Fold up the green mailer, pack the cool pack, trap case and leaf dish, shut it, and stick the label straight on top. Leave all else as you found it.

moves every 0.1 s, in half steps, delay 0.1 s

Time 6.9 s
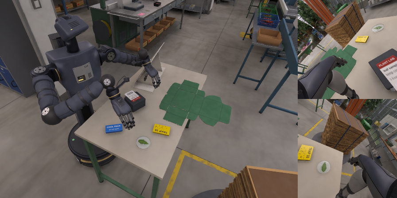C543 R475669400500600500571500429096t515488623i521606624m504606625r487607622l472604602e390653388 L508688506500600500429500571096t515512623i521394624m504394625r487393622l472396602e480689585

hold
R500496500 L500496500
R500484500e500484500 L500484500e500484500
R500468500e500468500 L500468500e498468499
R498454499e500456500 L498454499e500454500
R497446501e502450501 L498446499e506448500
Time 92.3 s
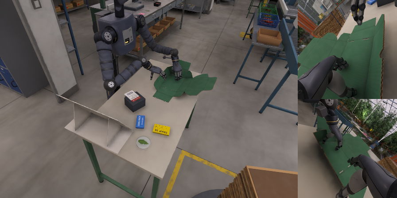C543 R525705547518598501598482504096t515489624i521604625m504604626r487605622l472603603e437685492 L567723580501600500471501596072t515497624i521410626m504411625r488409622l472408608e516691666

Lm499494501
R507512492500502494500t500511501i500492501m500492500r500492500l500494503e485498493 Lt500497500i500499499
R510532482501504479500t500515501i500488501m500489500r500489500l500491505
R513546475501506471500i500488500m500489500r500489500l500491504 Lt500496500m499494501
R512550472501506466500t500503500i500499500m500499500r500495500l500497501 Lt500496501
R517534474500504468500t501520499i500490500m500494499r500496500l500498501 Lt500496501i500501501m499493502
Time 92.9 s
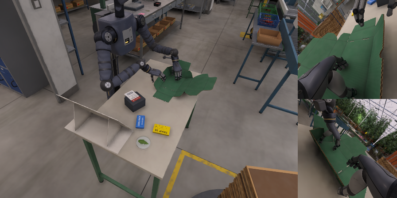C543 R527710544530595500595470501075t515503625i521592626m504594626r487594622l472594607e429686492 L567723580501600500471501596073t515498624i521409625m504411625r488409622l472408608e516691666

R529512476500502475500t500506500i500498500m500499500
R544490481499498483500t501518499i500491500m500494500r500495500l500497501
R553478493501490492500t499490499i500503499m500499500r500499500l500499500 Lm500493501
R558476509500486500500t499488500
R557480524499486508500t499486499l500501500 Lm500492501
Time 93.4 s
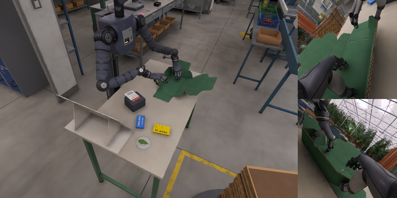C543 R535711539549587501587451502059t515513625i521585626m504589625r487589622l472590609e424687493 L567723580501600499471501596072t515497624i521410626m504411625r488409622l472408608e516691667

R553490537498488518500t500494499i500501500l501499501e589480492
R545500547497488527500l501500500e597478501 Lt500496500
R535510552498490531500t503502500e590480514 Lm500491501
R524518553498490531500t503503501l500501500e580484521
R513522549497490528500t504504501
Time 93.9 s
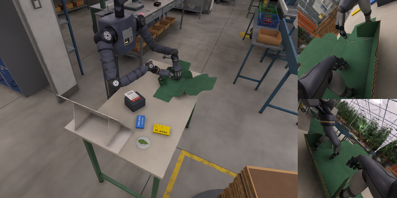C543 R547710549532595504594467513076t513498623i521589625m504589625r487590622l473591608e447682492 L567723580501600499471501596072t515497624i521410626m504411625r488409622l472408608e516691667

R504526544495490526500t504505501 Lt500496501
R500520532496492518500t504505501
R499512515
R504496489501504496500t502502500 Lm499491501
R507480462504514482500
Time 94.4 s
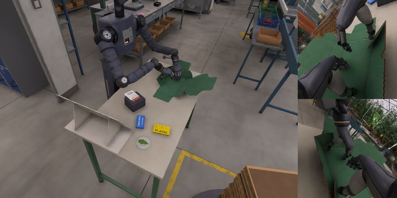C543 R547714559514599503597485521070t516504625i521589625m504589625r487590622l473591609e459680497 L567723580501600500471501596072t515497625i521410626m504409625r488409622l472408608e516691666

R504470444506518470500 Lt499496500
R496474437505518466500 Lt499497500m499496501
R487480432504520470500t500499500 Lt500494500i500502500m500501500
R478486427503524473500t499499500 Lt500489500i500505500m500503500
R479488430506526487500e440504484 Lt500488500i500505500m500504500
